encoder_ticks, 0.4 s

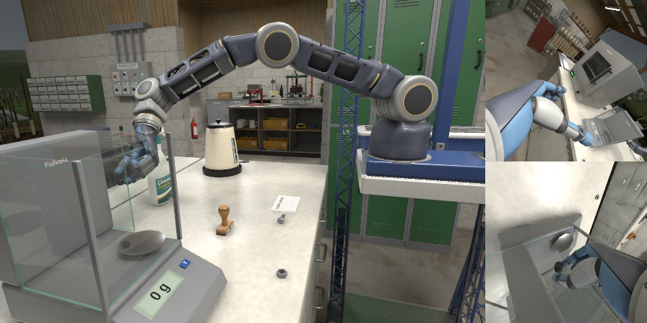R joints 64 62 -10 55 59 70 152, 579 -723 209, 76 -42 -50, 13 85 -52, 7, tips 13 26 105, 12 55 106, 6 37 62, -8 34 55. L joints 9 23 -10 132 -77 -75 128, 634 56 359, 1 -100 -5, -96 -3 28, 81, tips 13 10 103, 18 -89 104, 3 -89 105, -11 -90 102. Torso joints 660. Camera 1052 -281 396, -91 -32 -27, -32 95 -3
2782,2753,1932,2678,2716,2846,3782,7,13,26,105,12,55,106,6,37,62,-8,34,55,2153,2304,1931,3552,1170,1199,3503,81,13,10,103,18,-89,104,3,-89,105,-11,-90,102,660

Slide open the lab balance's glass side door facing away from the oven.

2798,2717,1938,2799,2710,2848,3713,18,13,17,105,12,61,104,5,37,62,-8,34,56,2153,2304,1931,3552,1170,1198,3503,81,13,10,103,18,-89,104,3,-89,105,-11,-90,102,660
